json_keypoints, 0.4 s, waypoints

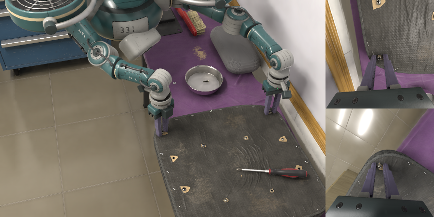R 419 37 83, 5 3 -100, -45 89 0, 18. L 425 435 83, 5 3 -100, 0 -100 -3, 18. Camera 1253 -187 1170, -64 17 -75, 25 97 1
{"right": {"points": [413.0, 34.3, 202.3, 427.4, 20.6, 82.5, 410.2, 54.3, 82.5]}, "left": {"points": [418.4, 431.8, 202.7, 425.0, 415.9, 82.4, 425.0, 454.1, 83.5]}}

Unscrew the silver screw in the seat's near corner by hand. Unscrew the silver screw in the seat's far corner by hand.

{"right": {"points": [413.2, 33.8, 201.6, 410.3, 20.0, 80.9, 428.4, 53.2, 82.6]}, "left": {"points": [418.1, 431.9, 202.1, 408.8, 424.6, 81.2, 440.2, 446.0, 83.5]}}
